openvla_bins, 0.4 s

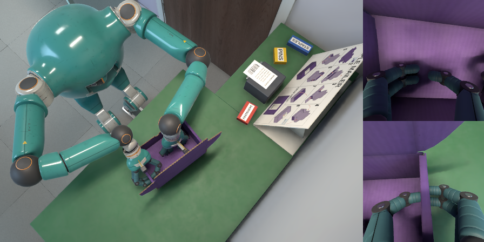R -112 223 1139, 38 74 55, -81 56 -20, 5, tips 0 -10 127, 12 12 129, -12 12 128. L -27 107 1187, 5 41 91, -77 60 -23, 15, tips 0 17 129, 12 -15 130, -12 -16 131. Base. Camera 1159, -4 -32 -95

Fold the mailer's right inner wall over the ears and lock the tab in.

128 128 129 128 128 128 9 128 125 129 128 131 128 128 131 128 128 128 128 128 128 128 38 128 128 128 128 128 128 128 129 128 128 128 128
